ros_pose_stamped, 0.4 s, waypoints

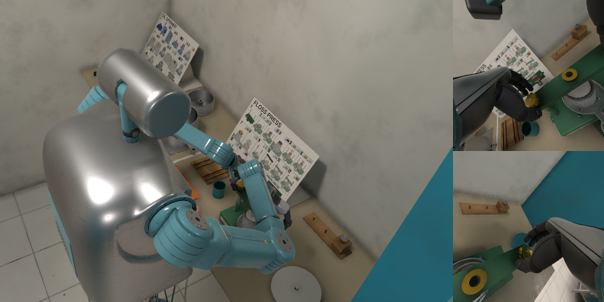R 461 -103 200, 1 0 -100, 52 -85 0, 44, tips 15 17 124, 24 76 125, 6 76 125. L 457 86 199, 0 0 -100, -100 -7 0, 44, tips 15 -17 124, 24 -76 125, 6 -76 125. Base. Camera -200 -653 1264, 45 58 -68, 84 -53 10
right_pose: {position: {x: 0.4615, y: -0.1034, z: 0.2001}, orientation: {x: 0.962, y: 0.273, z: 0.003, w: 0.001}}
right_gripper: {position: 0.0441}
right_thumb: {thumb_x: 0.0153, thumb_y: 0.0171, thumb_z: 0.1243}
right_index: {index_x: 0.0237, index_y: 0.0762, index_z: 0.1254}
right_middle: {middle_x: 0.0060, middle_y: 0.0763, middle_z: 0.1254}
left_pose: {position: {x: 0.4575, y: 0.0858, z: 0.1986}, orientation: {x: -0.730, y: 0.683, z: -0.002, w: 0.000}}
left_gripper: {position: 0.0444}
left_thumb: {thumb_x: 0.0154, thumb_y: -0.0170, thumb_z: 0.1244}
left_index: {index_x: 0.0239, index_y: -0.0762, index_z: 0.1254}
left_middle: {middle_x: 0.0060, middle_y: -0.0765, middle_z: 0.1252}
base: {forward: 0.0000, left: 0.0000, turn_left: 0.000}

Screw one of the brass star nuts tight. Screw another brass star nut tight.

right_pose: {position: {x: 0.4614, y: -0.1035, z: 0.1999}, orientation: {x: 0.962, y: 0.273, z: 0.003, w: 0.001}}
right_gripper: {position: 0.0439}
right_thumb: {thumb_x: 0.0157, thumb_y: 0.0175, thumb_z: 0.1243}
right_index: {index_x: 0.0237, index_y: 0.0760, index_z: 0.1254}
right_middle: {middle_x: 0.0059, middle_y: 0.0764, middle_z: 0.1254}
left_pose: {position: {x: 0.4577, y: 0.0856, z: 0.1986}, orientation: {x: -0.730, y: 0.684, z: -0.002, w: 0.000}}
left_gripper: {position: 0.0322}
left_thumb: {thumb_x: 0.0154, thumb_y: -0.0230, thumb_z: 0.1244}
left_index: {index_x: 0.0239, index_y: -0.0697, index_z: 0.1254}
left_middle: {middle_x: 0.0060, middle_y: -0.0702, middle_z: 0.1252}
base: {forward: -0.0002, left: 0.0001, turn_left: 0.000}
